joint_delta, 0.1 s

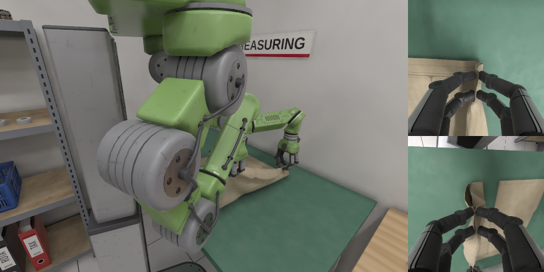R joints -37 -57 67 117 123 160 48, 234 -14 193, 1 28 -96, -27 93 26, 0, tips 18 -9 144, 18 7 144, -18 8 144, -18 -8 145. L joints -10 26 35 35 141 117 -103, 619 107 63, 0 0 -100, 28 -96 0, 0, tips 18 9 144, 18 -7 144, -18 -8 144, -18 7 144. Torso joints 740. Base. Camera -43 -519 566, 33 86 -39, 94 -35 1

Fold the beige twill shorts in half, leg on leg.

R497509476510519476521500t500527483i500463472m500462472r500539471 L500501494496508485509499t500473483i500537473m500537472r500462472 T524 B500500500
